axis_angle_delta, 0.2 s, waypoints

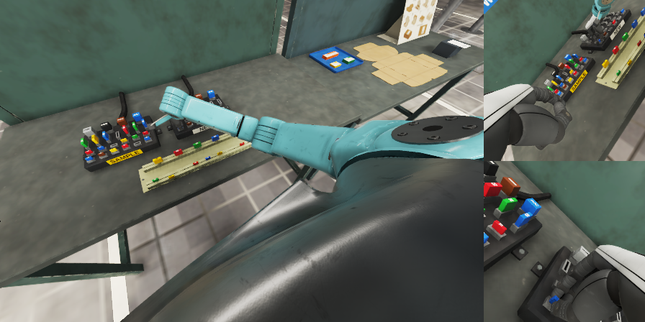R 639 -127 56, 9 -1 -100, 98 -16 9, 0, tips 14 39 123, 21 54 125, 5 53 125. L 364 303 238, 0 0 -100, -91 42 0, 0, tips 33 -78 95, 29 -110 121, 6 -40 64. Base. Camera 109 -42 528, 43 -33 -84, -61 -80 0

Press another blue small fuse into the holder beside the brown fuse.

right position: -0.2 -0.2 -0.2; rotation: -0.27 0.94 -0.21 0.9; gripper: 0.0; thumb: 0.0 -0.1 0.0; index: 0.0 0.1 0.0; middle: -0.1 0.1 0.0
left position: 0.1 0.0 0.0; thumb: 0.0 0.0 0.0; index: 0.0 0.1 0.0; middle: 0.0 0.0 0.0
base: 0.0 0.0 0.0
